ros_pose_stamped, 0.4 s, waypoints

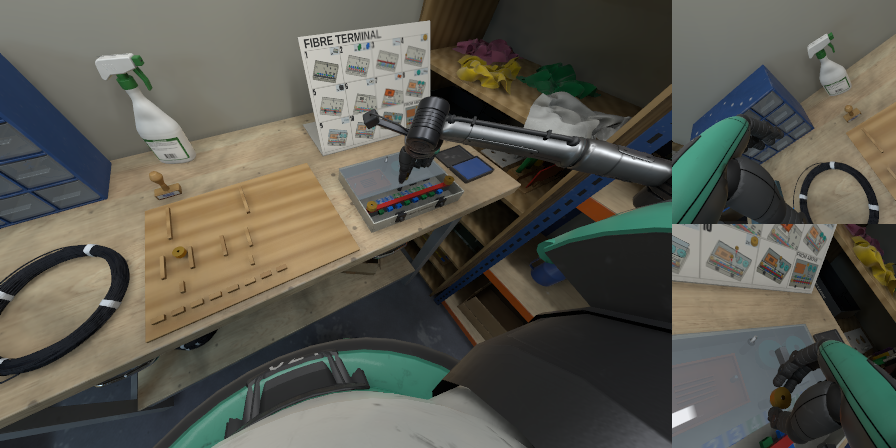R 459 -329 963, -1 1 -100, 73 -69 -1, 22, tips 14 29 124, 24 65 125, 6 66 126, -10 40 57, -22 40 52. L 362 378 1301, 0 -1 -100, -99 -16 0, 96, tips 15 12 123, 21 -106 124, 4 -106 125, -13 -107 122, -28 -104 102. Base. Head -18 52. Camera 96 -22 1363, 54 -19 -82, -30 -95 2
right_pose: {position: {x: 0.4589, y: -0.3290, z: 0.9634}, orientation: {x: -0.918, y: -0.395, z: 0.002, w: 0.006}}
right_gripper: {position: 0.0216}
right_thumb: {thumb_x: 0.0139, thumb_y: 0.0290, thumb_z: 0.1241}
right_index: {index_x: 0.0237, index_y: 0.0654, index_z: 0.1248}
right_middle: {middle_x: 0.0065, middle_y: 0.0659, middle_z: 0.1255}
right_ring: {ring_x: -0.0095, ring_y: 0.0402, ring_z: 0.0569}
right_little: {little_x: -0.0219, little_y: 0.0404, little_z: 0.0520}
left_pose: {position: {x: 0.3618, y: 0.3782, z: 1.3012}, orientation: {x: 0.763, y: -0.647, z: 0.003, w: 0.002}}
left_gripper: {position: 0.0960}
left_thumb: {thumb_x: 0.0151, thumb_y: 0.0120, thumb_z: 0.1231}
left_index: {index_x: 0.0211, index_y: -0.1057, index_z: 0.1242}
left_middle: {middle_x: 0.0040, middle_y: -0.1062, middle_z: 0.1253}
left_ring: {ring_x: -0.0125, ring_y: -0.1069, ring_z: 0.1215}
left_little: {little_x: -0.0281, little_y: -0.1044, little_z: 0.1022}
base: {forward: 0.0000, left: 0.0000, turn_left: 0.000}
head: {pan: -0.307, tilt: 0.907}

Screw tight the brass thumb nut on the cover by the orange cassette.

right_pose: {position: {x: 0.4564, y: -0.3292, z: 0.9653}, orientation: {x: -0.678, y: -0.735, z: -0.002, w: 0.007}}
right_gripper: {position: 0.0291}
right_thumb: {thumb_x: 0.0141, thumb_y: 0.0255, thumb_z: 0.1242}
right_index: {index_x: 0.0237, index_y: 0.0684, index_z: 0.1248}
right_middle: {middle_x: 0.0065, middle_y: 0.0698, middle_z: 0.1255}
right_ring: {ring_x: -0.0095, ring_y: 0.0402, ring_z: 0.0594}
right_little: {little_x: -0.0209, little_y: 0.0398, little_z: 0.0536}
left_pose: {position: {x: 0.3612, y: 0.3779, z: 1.3014}, orientation: {x: 0.763, y: -0.647, z: 0.003, w: 0.002}}
base: {forward: 0.0000, left: -0.0001, turn_left: 0.000}
